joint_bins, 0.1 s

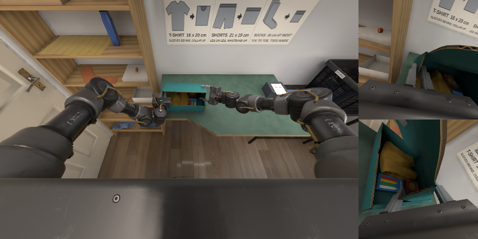R joints 71 33 -120 72 21 3 18, 708 -155 130, 64 68 -36, 51 -3 86, 71. L joints 75 8 -145 78 42 -74 108, 694 105 136, 99 -2 -16, -1 -100 6, 12. Torso joints 829. Base. Head 0 57. Camera 120 0 711, 54 0 -84, 0 -100 0

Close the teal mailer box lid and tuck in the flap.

128 128 128 128 128 128 128 164 128 128 126 131 139 125 119 27 128 128 128 128 128 128
